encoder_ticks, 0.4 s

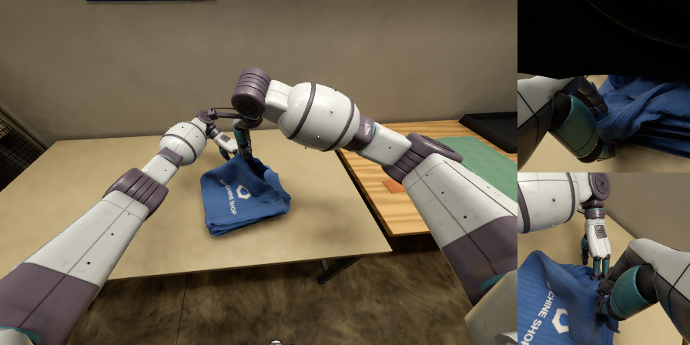R joints 88 31 -67 113 53 -98 64, 648 3 255, -20 -3 -98, 97 12 -21, 0, tips 21 44 154, 30 63 155, 4 64 155. L joints 79 13 -47 41 101 -101 -102, 774 42 71, -19 -29 -94, 52 78 -34, 52, tips 21 -22 153, 30 -94 155, 6 -94 154. Torso joints 504. Base. Head -5 48. Camera 178 -7 672, 67 -6 -74, -9 -100 0
3049,2400,1291,3339,2656,935,2780,0,21,44,154,30,63,155,4,64,155,2942,2194,1509,2511,3194,895,893,52,21,-22,153,30,-94,155,6,-94,154,504,0,0,2048,1991,2594

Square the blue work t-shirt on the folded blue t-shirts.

3049,2401,1291,3339,2656,935,2780,0,26,82,138,28,38,144,6,52,148,2942,2193,1508,2508,3192,895,890,51,21,-23,153,30,-93,155,6,-94,154,504,0,0,2048,1992,2594
